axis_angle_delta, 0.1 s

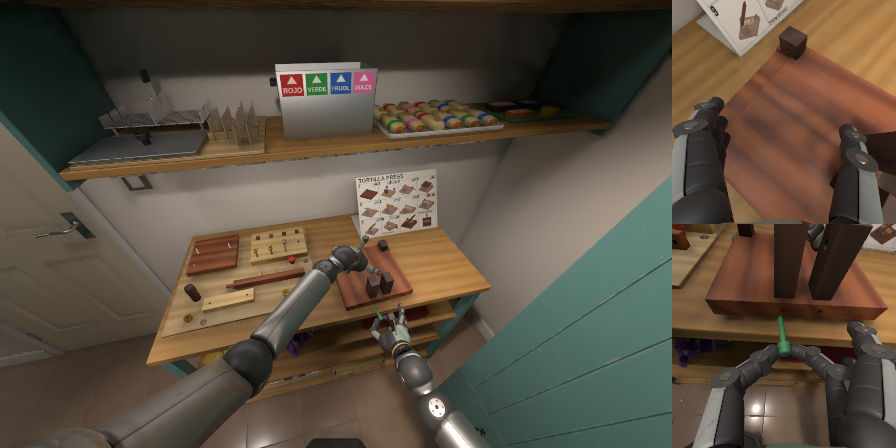R 501 -162 36, 82 15 -54, 28 -95 16, 8, tips 0 -13 144, 23 77 145, 0 13 146, -23 78 145. L 708 -108 100, 56 -35 -75, -63 -77 -11, 126, tips 0 76 145, 23 -74 146, 0 -74 147, -23 -74 147. Base. Head 0 41. Camera 138 -2 797, 75 0 -66, 0 -100 0

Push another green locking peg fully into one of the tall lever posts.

right position: 0.2 0.0 -0.1; rotation: 0.68 0.36 -0.64 1.6; gripper: 0.0; thumb: 0.0 2.6 -1.4; index: 0.0 0.0 0.0; middle: 0.0 -4.0 -2.7; ring: 0.0 0.0 0.0
left position: -0.1 0.0 -0.5; thumb: 0.0 0.0 0.0; index: 0.0 0.0 0.0; middle: 0.0 0.0 0.0; ring: 0.0 0.0 0.0
base: 0.0 0.0 0.0
